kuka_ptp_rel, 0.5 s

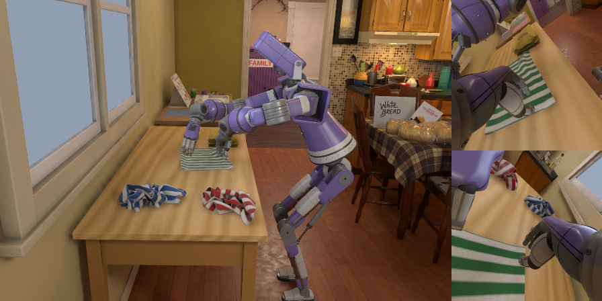R joints 97 4 -64 62 72 -62 -34, 606 118 883, 14 0 -99, 20 98 3, 26, tips 15 26 124, 21 67 125, 4 68 125, -13 69 121. L joints 126 61 -116 115 110 -36 -39, 438 132 873, 1 -5 -100, -21 98 -5, 26, tips 15 -27 124, 21 -68 125, 4 -67 125, -12 -68 122. Torso joints 390. Base. Camera 475 1876 1450, -2 -95 -30, -100 2 2

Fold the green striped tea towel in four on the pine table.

R: PTP_REL {A1 -1.09, A2 -5.13, A3 0.43, A4 -12.89, A5 7.21, A6 1.94, A7 -18.07}
R: GRIP(26.0)
L: PTP_REL {A1 -3.08, A2 -2.53, A3 -1.82, A4 -0.91, A5 -0.83, A6 3.30, A7 -2.57}
L: GRIP(25.9)
SET_torso({t1 1.2})
